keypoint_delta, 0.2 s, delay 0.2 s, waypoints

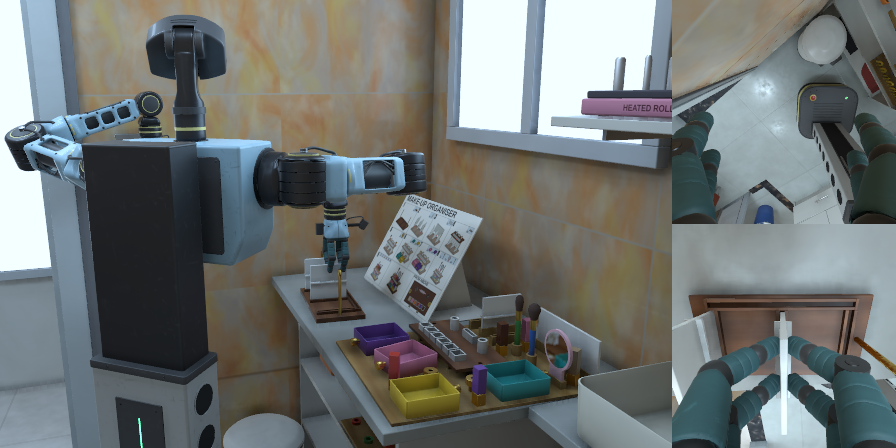R -5 456 1545, 1 100 -1, 23 -1 -97, 0, tips 19 -8 131, 19 8 131, -19 8 131, -19 -9 130. L -497 239 1588, 0 100 0, 93 0 -36, 112, tips 19 66 131, 19 -66 131, -19 -66 131, -19 66 131. Base. Camera 568, 0 21 98, 100 1 0

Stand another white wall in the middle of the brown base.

R501505500501499495500499504t500512494i500479489m500481490r500518491 L501500500500500500500500500 B500500500
